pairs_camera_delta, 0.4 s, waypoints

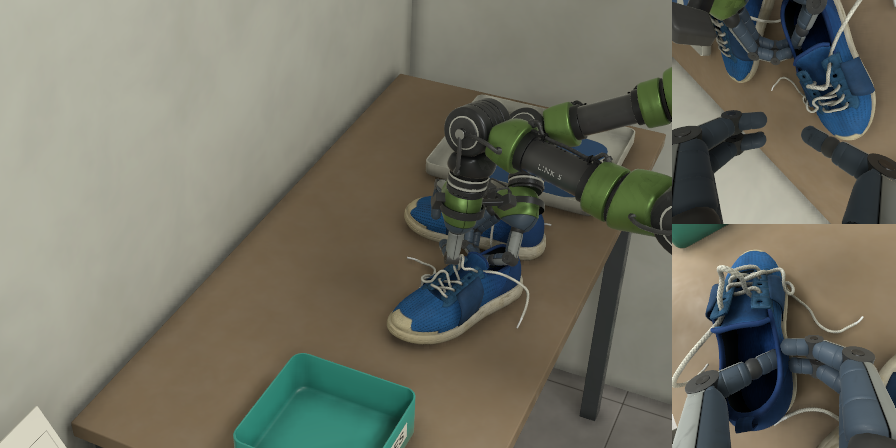R 233 65 1875, -57 80 17, -49 -50 71, 1, tips 0 -10 128, 12 6 129, -12 10 131. L 169 12 1775, -15 38 91, 0 92 -38, 33, tips 0 26 129, 12 -25 131, -12 -25 131. Base. Camera 1213, -1 -81 -59

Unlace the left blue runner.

R: position x=+3 y=+6 z=+3 rotation rx=+0.3 ry=-0.3 rz=+0.2 thumb thumb_x=+0 thumb_y=+15 thumb_z=-10 index index_x=+0 index_y=-10 index_z=-6 middle middle_x=+0 middle_y=-15 middle_z=-10 | L: position x=+11 y=+11 z=+2 rotation rx=-3.6 ry=+26.3 rz=+15.5 grip=+1 thumb thumb_x=+0 thumb_y=+0 thumb_z=+0 index index_x=+0 index_y=+0 index_z=+0 middle middle_x=+0 middle_y=+0 middle_z=+0 | base forward=+0 left=+0 turn_left=+0.0
